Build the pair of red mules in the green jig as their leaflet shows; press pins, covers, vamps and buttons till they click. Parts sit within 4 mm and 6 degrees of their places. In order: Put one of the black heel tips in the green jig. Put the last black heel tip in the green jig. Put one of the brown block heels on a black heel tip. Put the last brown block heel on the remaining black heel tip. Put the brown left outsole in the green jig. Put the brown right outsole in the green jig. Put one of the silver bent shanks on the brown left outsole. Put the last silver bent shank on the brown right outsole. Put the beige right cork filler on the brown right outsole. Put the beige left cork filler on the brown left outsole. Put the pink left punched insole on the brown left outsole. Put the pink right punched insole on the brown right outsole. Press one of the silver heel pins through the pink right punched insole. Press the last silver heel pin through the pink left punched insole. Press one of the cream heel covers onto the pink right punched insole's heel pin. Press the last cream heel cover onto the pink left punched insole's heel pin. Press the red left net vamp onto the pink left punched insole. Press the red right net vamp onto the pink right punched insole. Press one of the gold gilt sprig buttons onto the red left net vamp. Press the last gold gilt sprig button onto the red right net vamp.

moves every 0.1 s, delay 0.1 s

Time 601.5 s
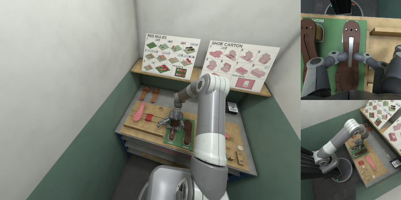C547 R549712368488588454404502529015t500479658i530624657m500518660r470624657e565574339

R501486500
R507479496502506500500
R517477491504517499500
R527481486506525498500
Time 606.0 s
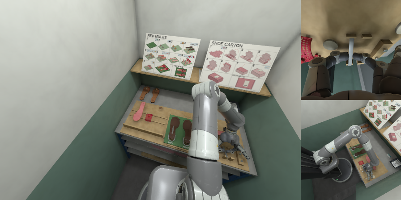C547 R640715323503591458596486476006t500484658i530625657m500513660r470624657e565587345

Rt500499499m500499499
Rt500500499i500495504m500498498r500495504
Ri500493506r500493506
Rt500502499i500492506m500497499r500492506
Ri500493505r500492506
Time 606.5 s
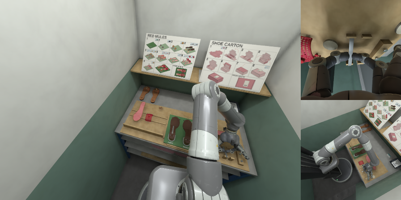C547 R640715323503591458596486476005t500484657i530619661m500512659r470619661e565587345

Ri500493505r500494505
Ri500497502m500498500r500497502
Rt500501500i500501499m500499500r500501499
Rt500499500i500504497m500501500r500503497
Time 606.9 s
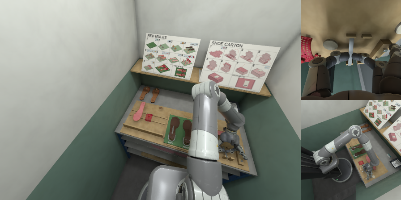C547 R640715323503591458596486476005t500484657i530613666m500512660r470612667e565587345

Rt500497500m500502500
Rt500496500m500504500
Rr500501499
Ri500503498m500503500r500503498
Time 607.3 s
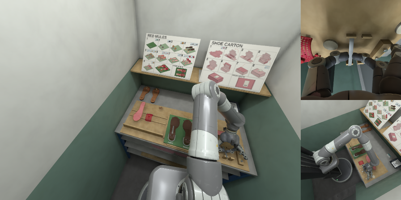C547 R640715323503591458596486476010t500482657i530616663m500515660r470616664e565587345

Ri500505496m500502500r500506496
Ri500506496r500506496
Ri500505496r500505496
Rt500499501
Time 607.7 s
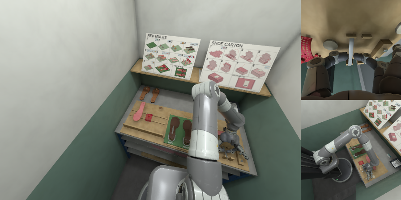C547 R640715323503591458596486476013t500480657i530623659m500517660r470622659e565587345

hold
Ri500501499m500501500r500501499
R500498500i500501499
R500491500
R500484500
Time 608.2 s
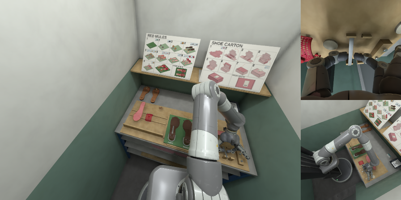C547 R640714323503591458596486476015t500480658i530624657m500518660r470624657e564586344

R500482500
R500485500
hold
R500498500
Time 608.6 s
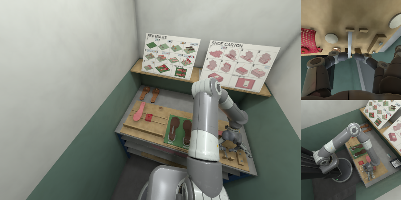C547 R640708323503591458596486476015t500480658i530624657m500518660r470624657e563582343

R500500500
hold
R500501500
R501508500500501500500
R501516500
